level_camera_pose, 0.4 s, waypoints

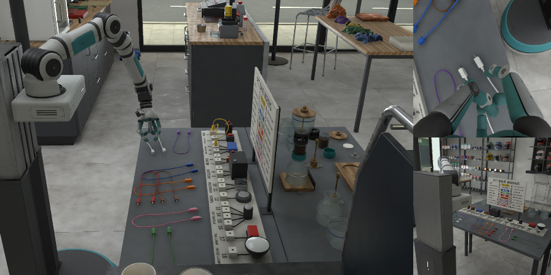R -256 966 1963, 16 87 -48, -27 50 82, 38, tips 0 28 99, 19 -6 147, 16 21 108, -16 21 108, -20 -6 146. Base. Camera 1022, 1 44 90, 100 -2 0
R436741741516587452473550582038t500500500i500500500m500500500r500500500l500500500 B500500500

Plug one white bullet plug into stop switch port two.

R439751733516587453473550582038l501501500
